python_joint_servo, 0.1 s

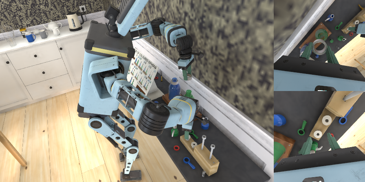R joints 116 68 -122 114 79 -65 77, 405 -367 96, 0 -1 -100, -47 -88 1, 52. L joints 122 -4 -93 78 -84 83 -140, 474 -117 301, 11 -9 -99, -67 -74 -1, 45. Torso joints 450. Base. Camera 141 -1027 941, 2 80 -61, 99 -11 -11
right.servo_j([2.020, 1.183, -2.123, 1.994, 1.377, -1.129, 1.336])
right.gripper.move(0.052)
left.servo_j([2.131, -0.063, -1.616, 1.359, -1.475, 1.448, -2.451])
left.gripper.move(0.045)
torso.move(0.450)
base.move(0.000, 0.000, 0.000)

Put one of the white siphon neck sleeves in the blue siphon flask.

right.servo_j([2.020, 1.182, -2.122, 1.995, 1.377, -1.129, 1.338])
left.servo_j([2.064, -0.115, -1.647, 1.295, -1.522, 1.388, -2.575])
left.gripper.move(0.035)
